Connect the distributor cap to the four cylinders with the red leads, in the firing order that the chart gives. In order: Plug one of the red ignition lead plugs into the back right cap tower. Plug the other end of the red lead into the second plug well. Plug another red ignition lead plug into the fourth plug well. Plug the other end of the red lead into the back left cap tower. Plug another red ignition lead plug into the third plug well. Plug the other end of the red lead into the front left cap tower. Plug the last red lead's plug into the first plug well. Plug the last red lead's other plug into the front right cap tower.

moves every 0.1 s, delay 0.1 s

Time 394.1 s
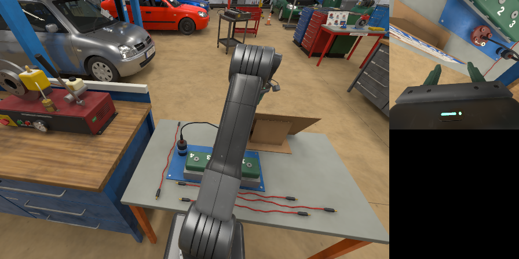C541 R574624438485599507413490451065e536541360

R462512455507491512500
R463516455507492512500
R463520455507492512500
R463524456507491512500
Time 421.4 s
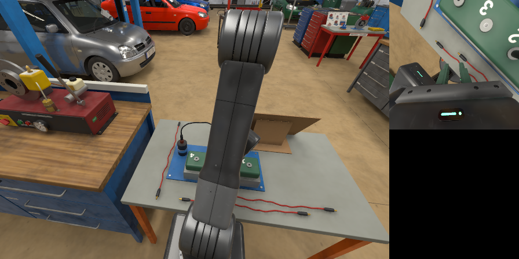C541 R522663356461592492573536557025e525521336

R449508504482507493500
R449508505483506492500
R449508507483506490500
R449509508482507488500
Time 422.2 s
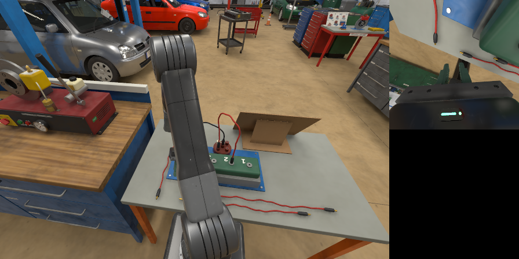C541 R479671364484584448594529518025e487534356

R457518516481514485500
R464519513483513486500
R471519508486511488500
R480518502489509491500
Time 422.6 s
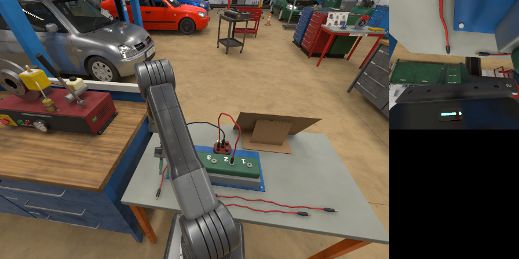C541 R460681370491569428600506493025e469557369

R487516498493506494500
R494511497497503497500
R498506496499502500500
R500502497
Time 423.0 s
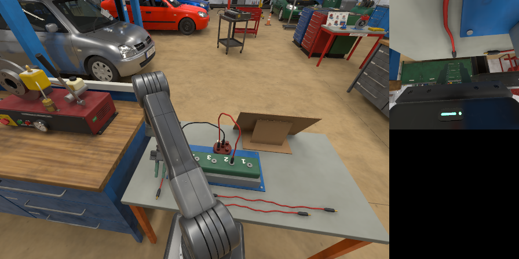C541 R456686369490564424599500487025e466564372

hold
R501499499500500500500
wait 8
R501499499
hold
hold
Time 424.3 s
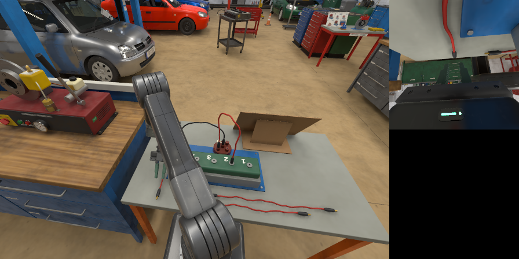C541 R456686369490564424599500487025e466564372

R500502490
R500506480
R499512474
R498517474
R498520479500499500500
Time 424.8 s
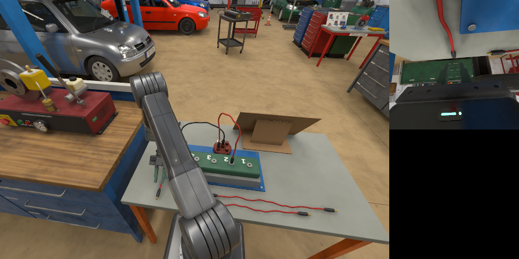C541 R456689362490564424599500487025e464564372

R499521485
R500517490
R501511494
R501505497
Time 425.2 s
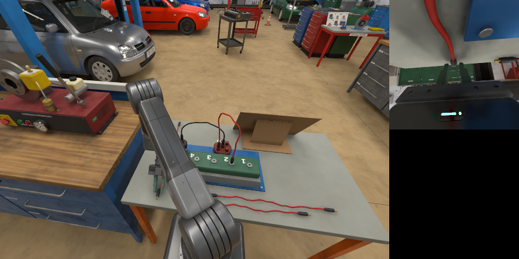C541 R455698356491564424599500488025e460570373

R500501499501500500500
hold
R501499499500500500475
hold
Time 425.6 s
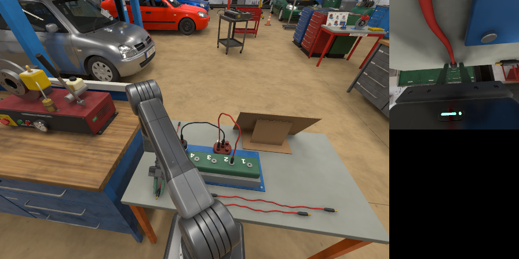C541 R455699355491565424599500488025e459571373

hold
hold
hold
hold
R501492500501500501500
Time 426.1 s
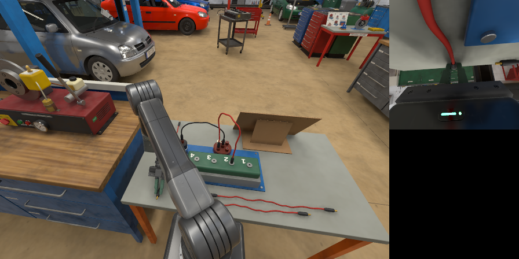C541 R455699355491564424599500488014e459571373

R501484501503499502500
R505476502508498505500
R508473504513496509500
R513474507520493514500
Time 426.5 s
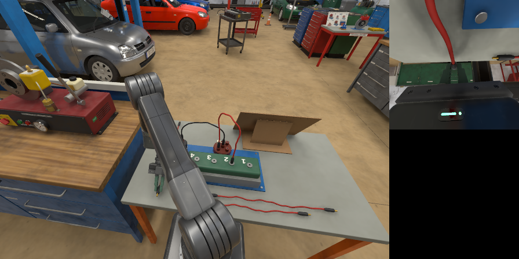C541 R457690356488572431599509491014e464559368

R517478510525491516500
R521479512528491516500
R523477514529491516500
R525473516529492515500
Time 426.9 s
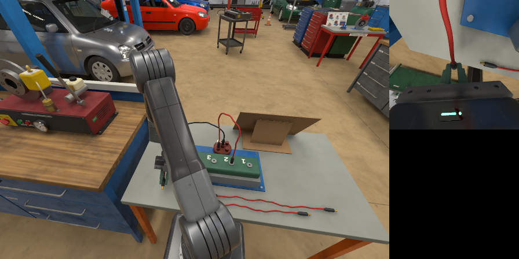C541 R465681362475589462594532513014e477539357

R525470518528494514500
R525469518528494512500
R523470518528494510500
R522473519527493507500
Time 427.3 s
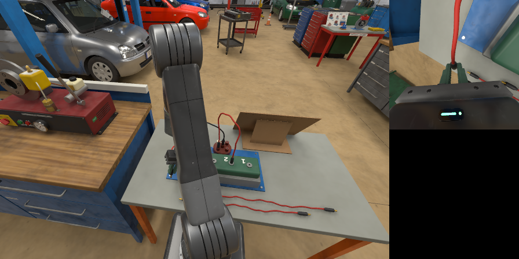C541 R474669369462592493586538533014e490527347

R522476520527492504500
R526478521526492501500
R531479521525494499500
R537480521523497498500
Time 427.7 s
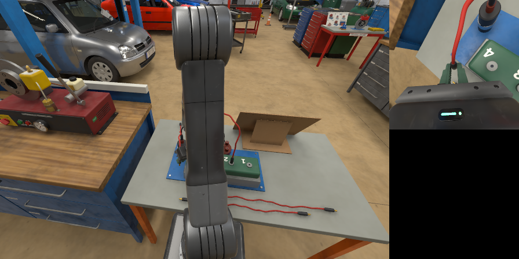C541 R486658379456586527579522557014e505518334

R540483519521499497500
R536491516517500496500
R527499512513501497500
R516507508508501498500
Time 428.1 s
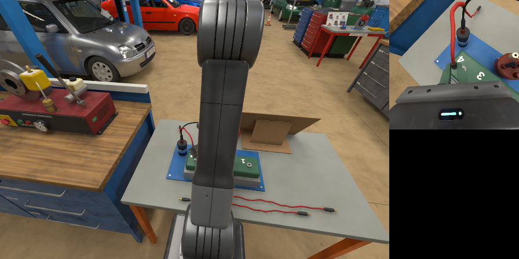C541 R500654386460579547580505560014e514517331

R508511506504501498500
R503510503
R501506501501500500500
R500502500
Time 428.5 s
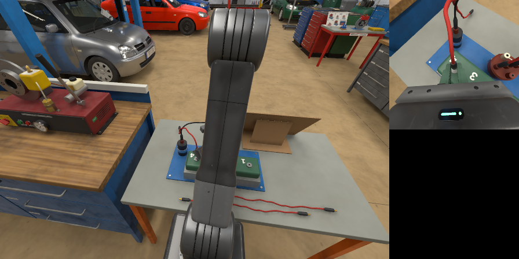C541 R503658388462577551580500559014e520521338

hold
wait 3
R499500499
hold
hold
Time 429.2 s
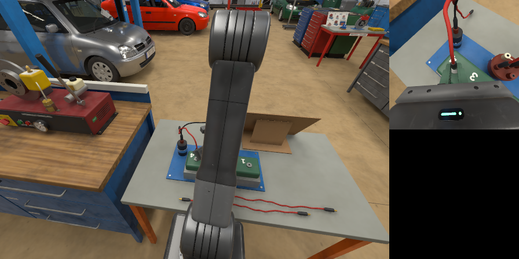C541 R503659388462577552580500559014e520521338

hold
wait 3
R499504499
R499509498
R500510499
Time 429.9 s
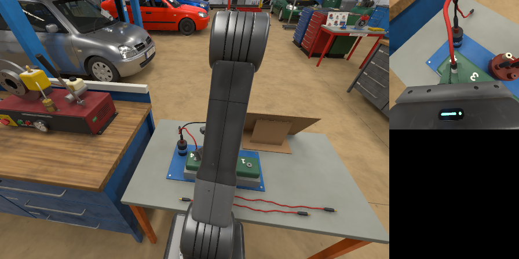C541 R503661388462577552580500560014e521523341

R500508499
R500506499
R500504499
R500504499
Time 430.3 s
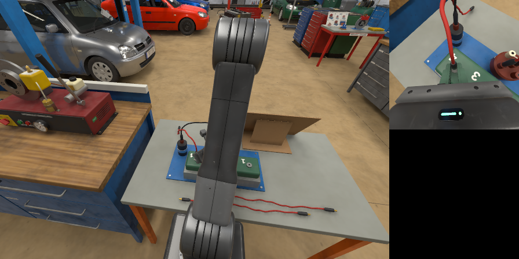C541 R503664388462577552580500560014e523525344

R499504499
R500503499
hold
hold
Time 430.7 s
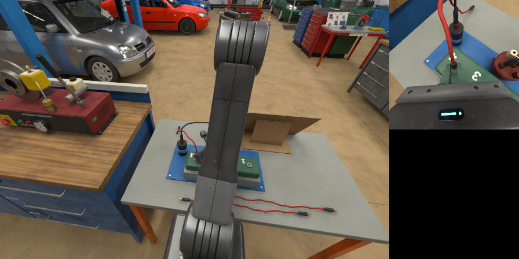C541 R503665388462576552580500560014e524526346

R500505499
R500509499
R500511499
R500510499
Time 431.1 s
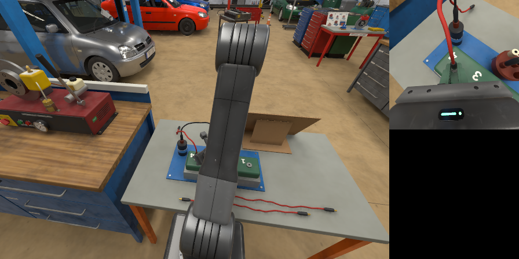C541 R503667388461576552580500559014e525528348

R500510500
hold
hold
R500502500
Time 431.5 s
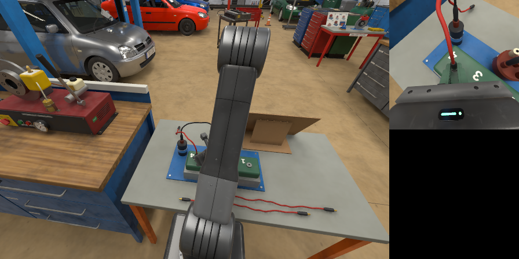C541 R503667388461575553580500560014e526529350

R500499499
R500498499
hold
R500498499
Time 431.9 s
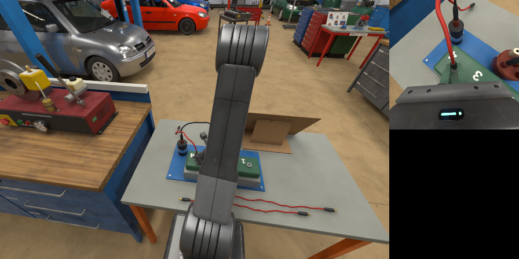C541 R503667388462577552580500560014e525528348

hold
hold
R500498499500500500511
hold
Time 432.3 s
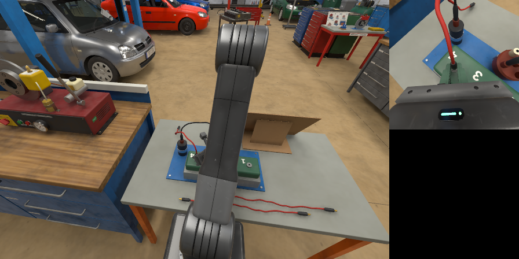C541 R503667388462577551580500560014e525528348

hold
hold
hold
hold
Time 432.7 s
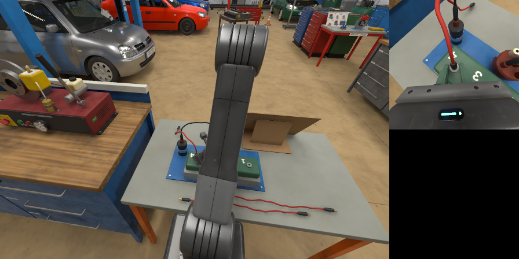C541 R503667388462577551580500560025e524528348

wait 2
R503494495
R506487491
R509477486501499499500
R509469485502496497500
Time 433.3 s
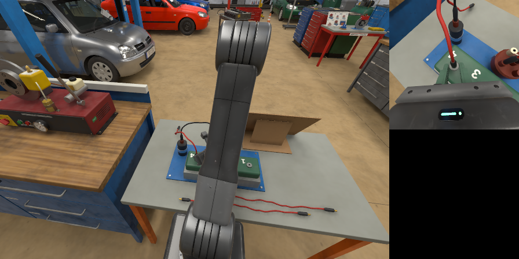C541 R505663385462577551580500560025e524523340

R503461495505488491500
R495459508509480485500
R486461519511476482500
R481466526511475482500
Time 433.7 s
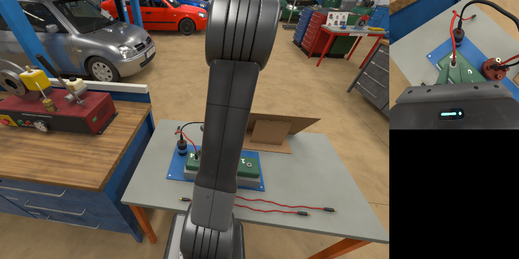C541 R505649385463577551568486572025e516515325

R475472531510475482500
R471478534510475482500
R467486537508475483500
R465495539507475483500
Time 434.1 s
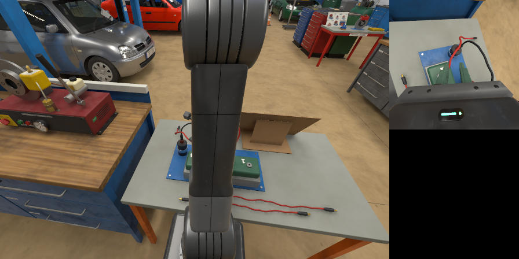C541 R496637397465580549530460587025e507512317

R464503540506476483500
R465509540505477483500
R468515542505478482500
R472519544506479481500
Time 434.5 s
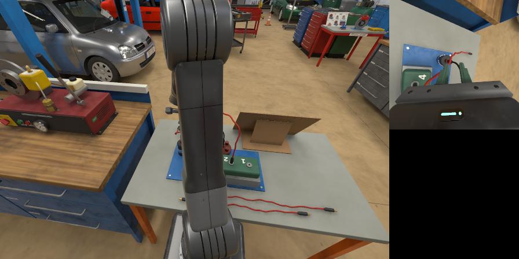C541 R480637415469585544486451586025e498516328

R479522546506479480500
R486524546506480480500
R493527546507480479500
R498529545507480479500
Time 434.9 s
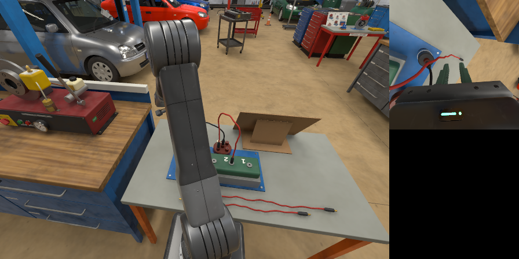C541 R471646434481589542446455571025e487527346

R501531543507480479500
R504533541507479478500
R504536538506478478500
R503538535505478479500
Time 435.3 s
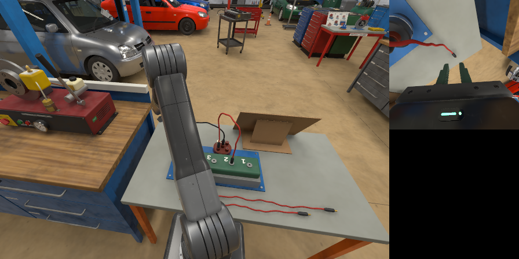C541 R469662456498588548413475542025e479547365

R503537530504481483500
R503534524503484486500
R504527518503489490500
R504521512502493494500
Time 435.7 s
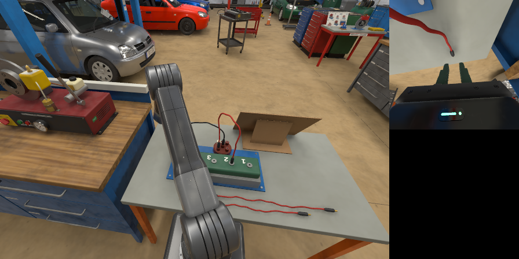C541 R469677468506585552401497516025e476562375

R504513507
R503508504
hold
R502500499500500500500
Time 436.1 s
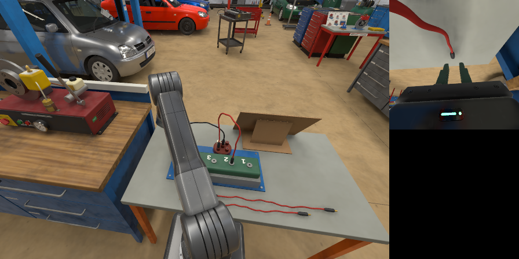C541 R470682471507584553401500512025e476566378

hold
R501499499
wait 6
R502499498
hold
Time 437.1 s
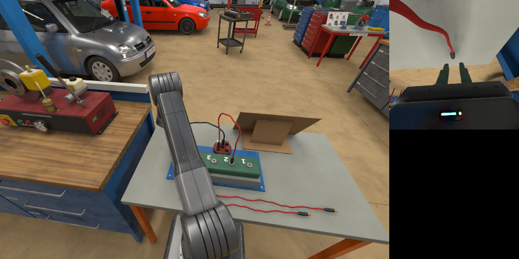C541 R470682471507584553401500512025e476567378

hold
hold
R502504506
R504510513
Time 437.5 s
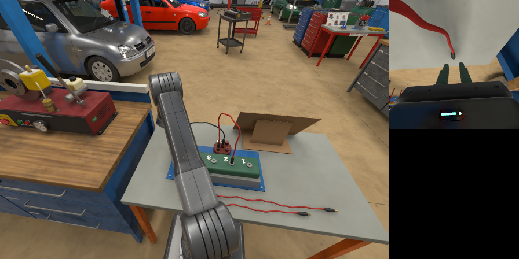C541 R471683472507584553401500512025e476568379

R506518518
R505523518500501500500
R504525513
R502523507
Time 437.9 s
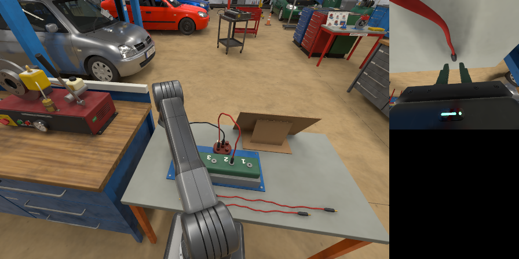C541 R472693479507585553401500513025e477579384

R501518503
R500511500
R501505499
hold
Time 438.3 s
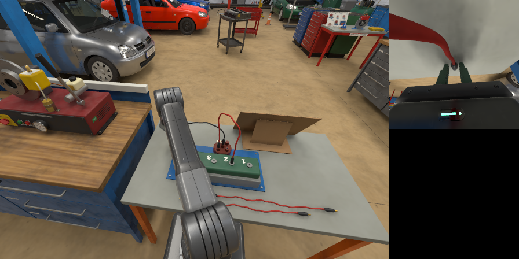C541 R473699480507585553401501513025e476584386

hold
R500499499500500501475
hold
hold
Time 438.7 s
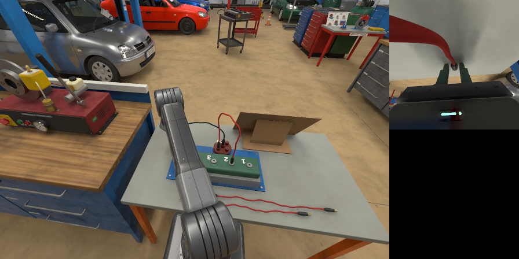C541 R472699481507585553401500513025e476584386

hold
hold
hold
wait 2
R502491498500501500500
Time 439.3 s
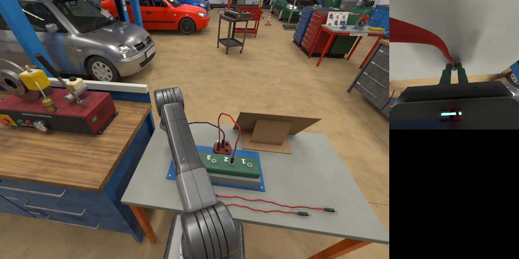C541 R472699481506585553401500513015e476584386

R503481498500502500500
R505469496500504500500
R508461493498506501500
R513451488497510503500
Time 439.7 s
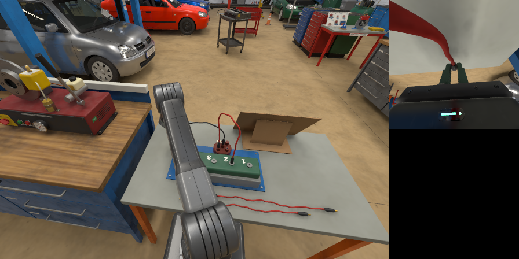C541 R474690480509585552401500517015e477578384

R516445483496514504500
R516442480495516506500
R515443478494516507500
R513443476494517508500
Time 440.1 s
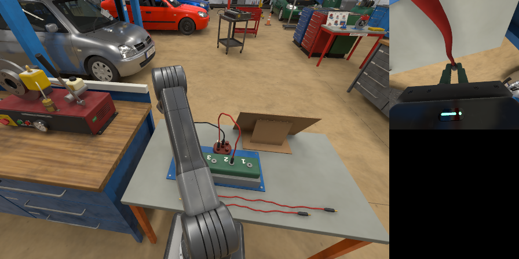C541 R481664472512589544408493539015e481556373

R510443475494517510500
R507442476495517511500
R505442478495516512500
R502441480495516514500
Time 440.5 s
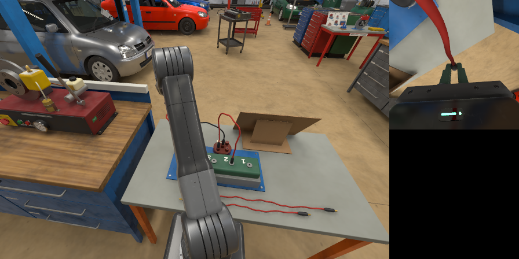C541 R484639462507593535423483561015e487540361

R500440481496515515500
R500440481496514516500
R502440480495513516500
R507441479494511517500
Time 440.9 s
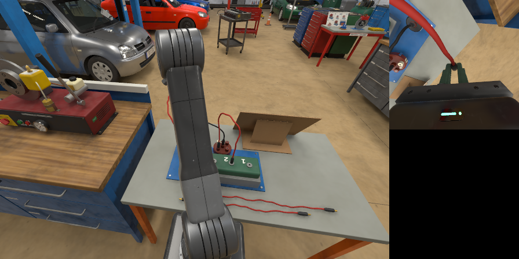C541 R483614454492595530443471577015e493528349

R515446477494511517500
R530462475492510515500
R544481474490508512500
R552502474489506508500
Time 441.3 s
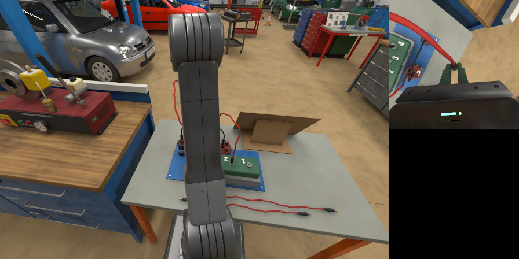C541 R495598444475594522461470587015e503522341

R554517475489504505500
R551526475489503503500
R549531474489503503500
R545534473490503503500
